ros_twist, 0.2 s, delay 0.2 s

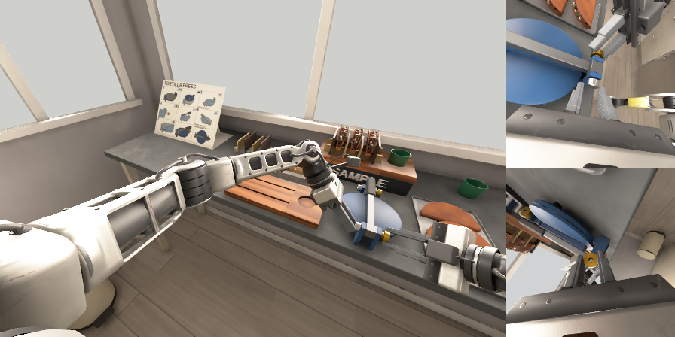R 494 -148 59, 48 73 -49, -75 5 -66, 24. L 504 -60 59, -22 -69 -69, -97 7 24, 26. Base. Head 24 34. Camera 121 36 437, 75 34 -56, 41 -91 0

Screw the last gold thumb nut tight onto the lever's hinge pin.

right_twist: {linear: {x: 0.000, y: -0.001, z: -0.002}, angular: {x: 0.02, y: 0.21, z: 0.00}}
right_gripper: {position: 0.000}
left_twist: {linear: {x: -0.005, y: -0.001, z: 0.000}, angular: {x: -0.01, y: -0.23, z: 0.03}}
left_gripper: {position: 0.015}
cmd_vel: {linear: {x: 0.000, y: 0.000}, angular: {z: 0.00}}
head: {pan: 0.00, tilt: 0.00}
